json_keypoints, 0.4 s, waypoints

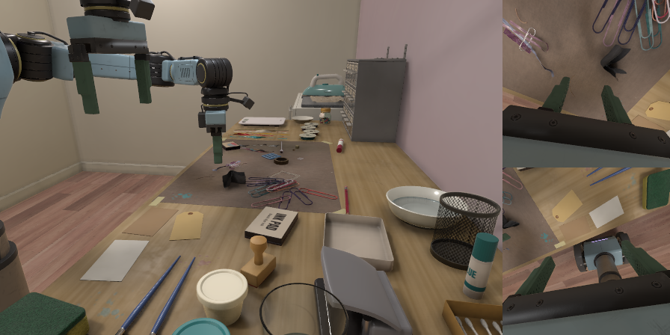R 450 69 249, 0 0 -100, 0 -100 0, 110. L 469 363 72, 0 0 -100, 44 -90 0, 53. Camera 843 -338 312, -35 88 -33, 93 37 -2
{"right": {"points": [449.9, 69.0, 369.2, 449.9, 133.9, 249.1, 449.9, 3.9, 249.2]}, "left": {"points": [469.3, 362.2, 192.1, 484.9, 329.4, 71.9, 452.9, 395.6, 72.2]}}

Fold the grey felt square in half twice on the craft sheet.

{"right": {"points": [450.0, 69.0, 369.1, 450.0, 133.9, 249.1, 450.0, 3.9, 249.2]}, "left": {"points": [513.5, 353.2, 184.4, 516.0, 325.9, 64.3, 509.7, 380.9, 64.4]}}
